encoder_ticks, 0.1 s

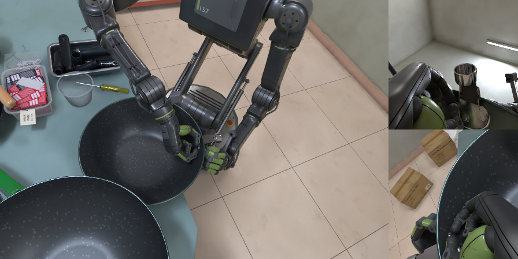R joints 78 13 -96 82 89 -30 78, 475 172 82, -43 74 -51, 89 26 -38, 0, tips 18 35 106, 19 56 108, 7 44 68, -10 41 61, -21 40 55. L joints 6 11 -11 67 3 72 82, 475 173 84, 43 -76 49, -37 -64 -67, 0, tips 18 -38 104, 18 -57 108, 6 -45 77, -9 -40 69, -21 -39 61. Torso joints 275. Camera 849 244 750, -53 -15 -83, -48 86 16
2939,2198,951,2977,3061,1711,2936,0,18,35,106,19,56,108,7,44,68,-10,41,61,-21,40,55,2120,2177,1920,2805,2087,2872,2978,0,18,-38,104,18,-57,108,6,-45,77,-9,-40,69,-21,-39,61,275

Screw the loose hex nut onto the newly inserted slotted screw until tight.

2939,2197,951,2976,3060,1711,2936,0,18,38,105,19,54,107,7,44,69,-10,41,61,-21,39,56,2120,2176,1920,2805,2087,2872,2977,0,18,-35,105,18,-58,107,6,-45,77,-9,-40,68,-21,-39,61,275
